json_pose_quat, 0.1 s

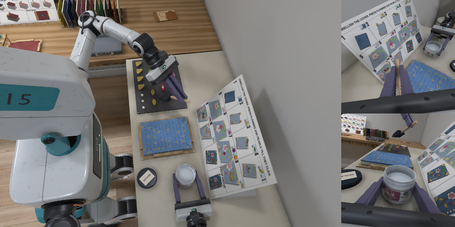R 443 -103 18, 2 95 -31, 100 -2 0, 78. L 476 168 181, 50 -56 -66, -75 -66 0, 11. Base. Camera 319 -290 898, 12 48 -87, 98 -18 3
{"right": {"position": [0.443, -0.103, 0.018], "rotation": [0.411, -0.577, -0.566, -0.421], "gripper": 0.078}, "left": {"position": [0.476, 0.168, 0.181], "rotation": [0.166, 0.831, -0.375, 0.375], "gripper": 0.011}, "base": [0.000, 0.000, 0.000]}

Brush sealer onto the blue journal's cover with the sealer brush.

{"right": {"position": [0.443, -0.103, 0.017], "rotation": [0.411, -0.578, -0.566, -0.420], "gripper": 0.069}, "left": {"position": [0.458, 0.109, 0.191], "rotation": [0.225, 0.775, -0.431, 0.404], "gripper": 0.000}}
